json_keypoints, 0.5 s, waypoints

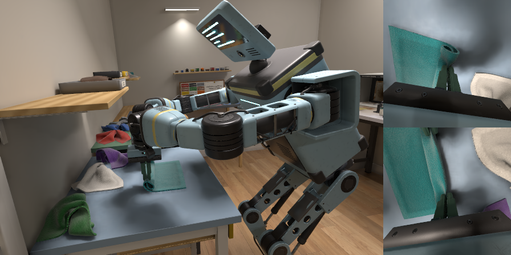R 604 -79 798, 3 22 -97, 100 0 3, 4. L 604 66 798, 2 -11 -99, 100 0 2, 4. Base. Camera 570 818 1162, -18 -95 -25, -98 19 -5
{"right": {"points": [600.1, -105.5, 915.2, 592.2, -79.0, 797.8, 616.2, -79.0, 798.6]}, "left": {"points": [601.4, 78.5, 916.9, 616.0, 65.8, 797.9, 591.8, 65.8, 797.4]}, "base": [0.0, 0.0, 0.000]}

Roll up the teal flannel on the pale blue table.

{"right": {"points": [548.7, -105.3, 924.1, 572.6, -79.2, 809.0, 591.8, -79.2, 814.7]}, "left": {"points": [548.8, 78.7, 926.6, 591.7, 65.9, 814.9, 572.5, 65.9, 809.3]}, "base": [-0.1, 0.0, 0.000]}
